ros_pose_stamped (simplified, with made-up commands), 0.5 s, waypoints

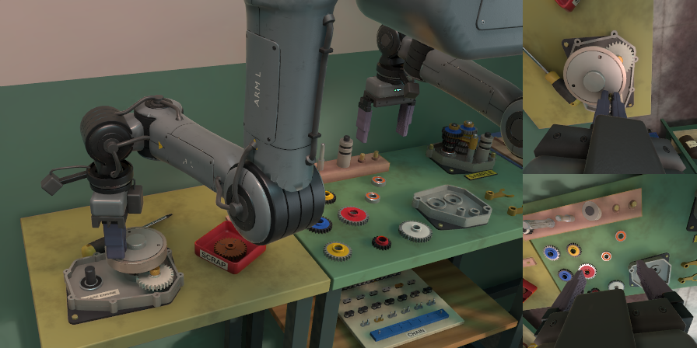R 429 -220 156, 0 0 -100, 0 -100 0, 94. L 302 385 91, 0 0 -100, -93 36 0, 8. Base. Camera -480 511 682, 78 -38 -50, -41 -91 5
right_pose: {position: {x: 0.4285, y: -0.2197, z: 0.1558}, orientation: {x: -1.000, y: 0.000, z: 0.000, w: 0.000}}
right_gripper: {position: 0.0940}
left_pose: {position: {x: 0.3020, y: 0.3853, z: 0.0913}, orientation: {x: -0.567, y: 0.824, z: 0.001, w: 0.001}}
left_gripper: {position: 0.0080}
base: {forward: 0.0000, left: 0.0000, turn_left: 0.000}

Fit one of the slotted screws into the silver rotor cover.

right_pose: {position: {x: 0.4284, y: -0.2206, z: 0.1563}, orientation: {x: -1.000, y: 0.000, z: 0.000, w: 0.000}}
left_pose: {position: {x: 0.3020, y: 0.3832, z: 0.0892}, orientation: {x: -0.076, y: 0.997, z: 0.001, w: 0.002}}
left_gripper: {position: 0.0069}
base: {forward: 0.0000, left: 0.0002, turn_left: 0.000}
